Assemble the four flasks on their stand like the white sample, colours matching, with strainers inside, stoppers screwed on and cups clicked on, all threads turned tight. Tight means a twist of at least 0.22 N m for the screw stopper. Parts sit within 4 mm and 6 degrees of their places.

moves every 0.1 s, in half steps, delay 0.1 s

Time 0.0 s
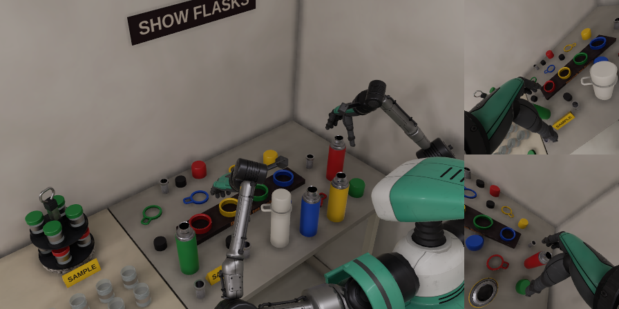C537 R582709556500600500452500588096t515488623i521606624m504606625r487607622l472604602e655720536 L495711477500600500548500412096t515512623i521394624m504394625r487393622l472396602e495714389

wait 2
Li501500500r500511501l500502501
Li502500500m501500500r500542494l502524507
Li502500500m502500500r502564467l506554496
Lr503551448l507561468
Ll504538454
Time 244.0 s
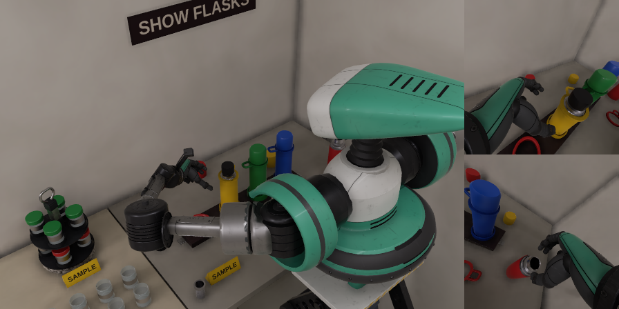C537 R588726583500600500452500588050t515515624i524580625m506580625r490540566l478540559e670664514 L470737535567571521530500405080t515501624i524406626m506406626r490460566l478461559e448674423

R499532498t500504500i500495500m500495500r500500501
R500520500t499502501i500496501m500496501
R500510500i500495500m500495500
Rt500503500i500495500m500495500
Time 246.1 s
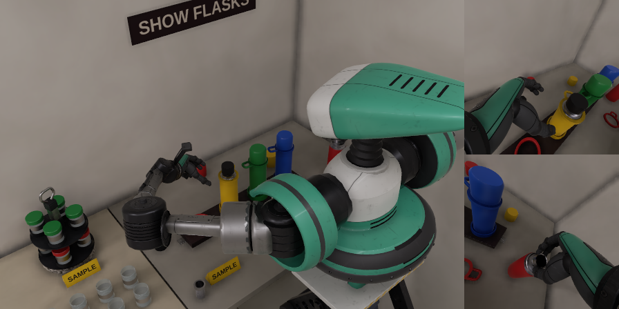C537 R588731583501600500452500588026t515526624i525566625m506568625r491541558l479540553e669664516 L468730534567571521530500405080t515501624i524406626m506406626r490460566l478461559e448670421

R473422484t502525492m499487495 L440468453
R460410479t503528491i497487496m499486495r499501499l500501499 L431482448e497498458
R449404474t503529490i497486496m500485494r500502499l500501499 L426506445501502498500e499506465
R445402473 L426528445e502522469
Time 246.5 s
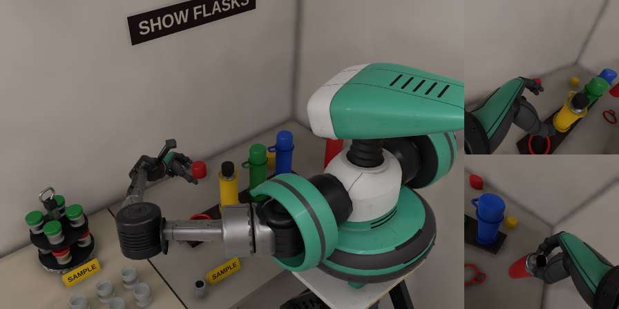C537 R583716580500600501452500588025t516526624i524566625m505568625r490541556l479541552e669663517 L457723526567571521530500405080t515501624i524406626m506406626r490460566l478461559e447668412

R445402473t502528490 L432544446e502532476
R445402473 L438544454e505532483
R446402471 L450538463e505530491
R446400471 L462526471e504522495
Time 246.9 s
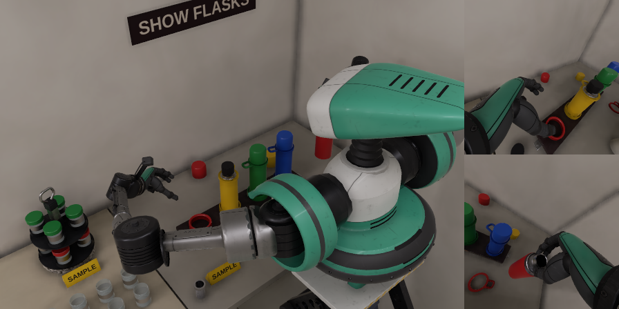C537 R571696574500600501452500588025t516526624i524566625m506568625r490543556l478542551e663662524 L443730515568571520529499404080t515501624i524406626m506406626r490460566l478461559e447674407

R446404471 L478518482e503514497
R442408470e438464545 L489508493
R437422466
R430442462
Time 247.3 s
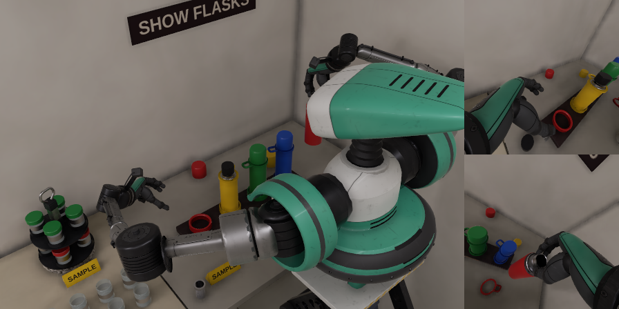C537 R560676568500600500452500588025t516526624i524566625m506568625r490543556l478542551e651657534 L438735511568571520529499404080t515501624i524406626m506406626r490460566l478461559e448677406

R418464457
R407480452
R401492446e407468529
R399498445e403468521
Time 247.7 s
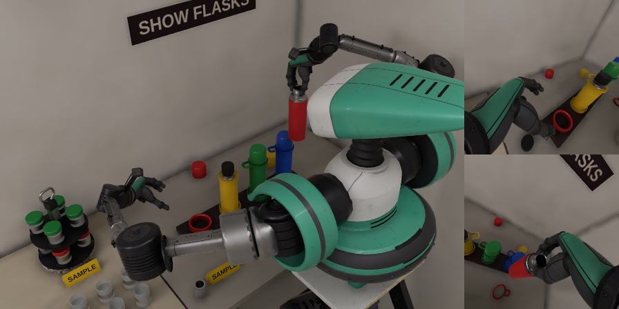C537 R543668559500600500452500588025t516526624i524566625m506568625r490543556l478542551e634650542 L438735511568571520529499404080t515501624i524406626m506406626r490460566l478461559e448677406

R399498445e401470514 L501498498
R399498445
R401498446
R401502446
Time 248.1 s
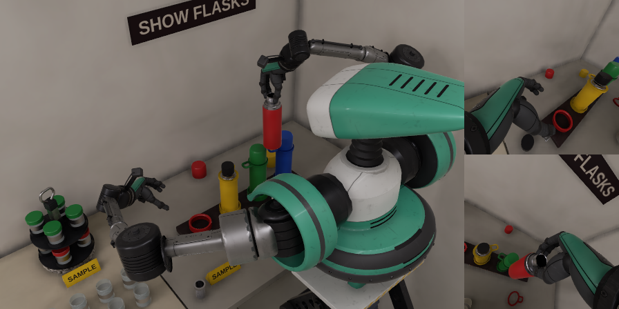C537 R519667547501600500452500588025t516526624i524566625m506568625r490543556l478542551e608643545 L438735511568571520529499404080t515501624i524406626m506406626r490460566l478461559e448677406

R399504445
R399504445t501528490e401480475
R401506446
R403506446
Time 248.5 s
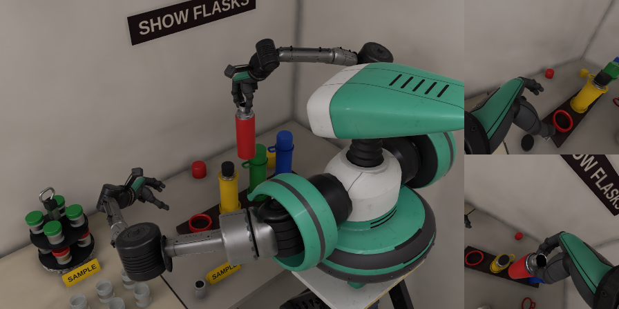C537 R500669537501600500452501588025t516526624i524566625m506568625r490543556l478542551e591640542 L438735511568571520529499404080t515501624i524406626m506406626r490460566l478461559e448677406

R406512449
R417520456
R431540465
R447560473e456520478
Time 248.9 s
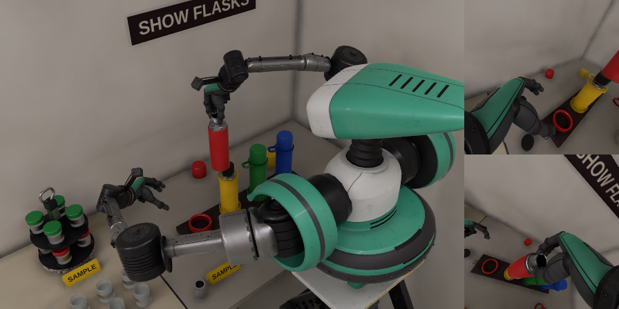C537 R481671527501600500452501588025t515526624i524566625m506568625r490543556l478542551e571640534 L438735511568571520529499404080t515501624i524406626m506406626r490460566l478461559e448677406

R460580479e470530488
R467596483e474536491
R469606483
R469606483
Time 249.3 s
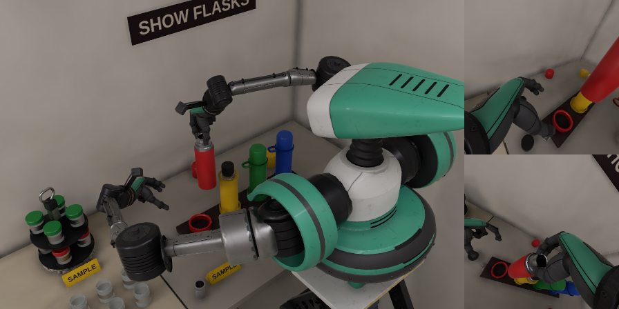C537 R470690521501600500452500588025t515526624i524566625m506568625r490543556l478542551e561648529 L438735511568571520529499404080t515501624i524406626m506406626r490460566l478461559e448677406

R473600484
R477592485
R482574491e484550489
R489554493e489552493
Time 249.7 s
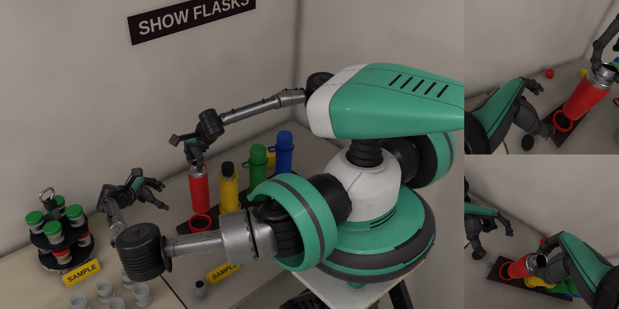C537 R465709519501600500452500588025t515526624i524566625m506568625r490543556l478542551e557656527 L437735511568571520529499404080t515501624i524406626m506406626r490460566l478461559e448677406

R495532496e497540497
R498514499
hold
R502498499499500502500
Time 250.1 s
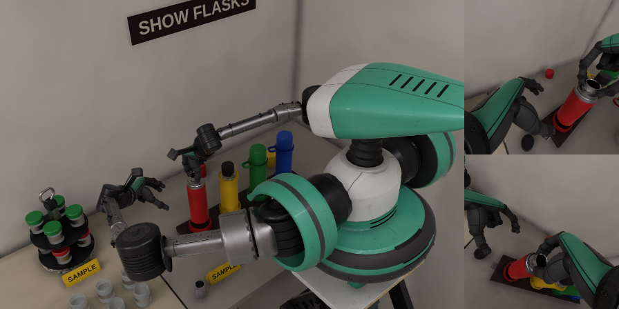C537 R463717518500600500452500588025t515526624i524566625m506568625r490543556l478542551e555664526 L438735511568571520529499404080t515501624i524406626m506406626r490460566l478461559e448677406

hold
hold
hold
R500500500
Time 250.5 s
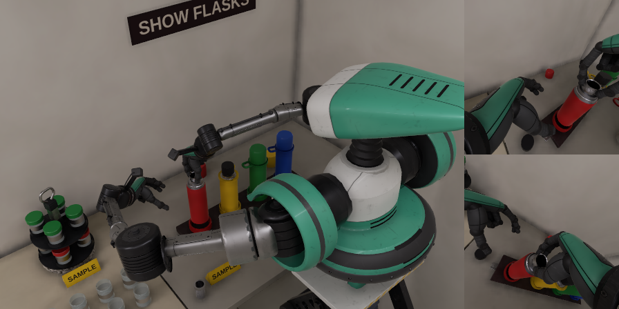C537 R463717518500600500452500588025t515526624i524566625m506568625r490543556l478542551e556664526 L438735511568571520529499404080t515501624i524406626m506406626r490460566l478461559e448677406

R500504500
R501512498502500499500
R501518498e501520498
R501524498e502530499
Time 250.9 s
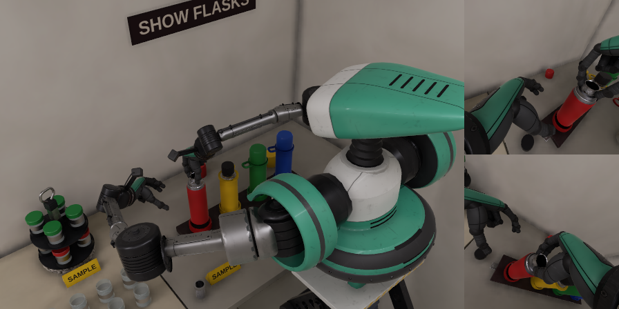C537 R463719518500600501452499588025t515526624i524566625m506568625r490543556l478542551e555666526 L438735511568571520529499404080t515501624i524406626m506406626r490460566l478461559e448677406

R502526501e501532498
R502522501e501520498
R502520499e502508501
R501512498
